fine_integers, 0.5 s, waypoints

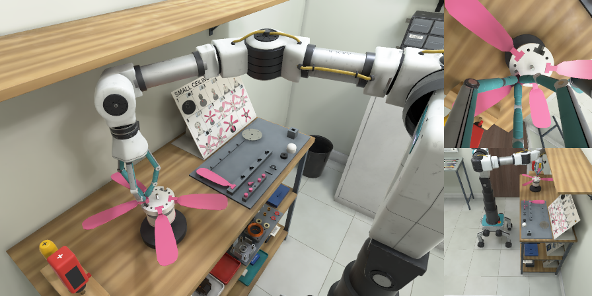R 572 187 986, -3 -1 -100, -98 -19 3, 4, tips 0 -8 199, 8 5 199, -8 5 200. Base. Camera 95 470 1544, 47 -63 -61, -80 -60 0
57221,18740,98588,24098,-19822,-240,438,0,-766,19913,761,453,19934,-799,466,19951,0,0,0

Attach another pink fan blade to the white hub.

57399,19070,97621,24424,-19687,-199,611,0,606,19416,-936,-563,19204,994,-554,19149,-4,-9,3
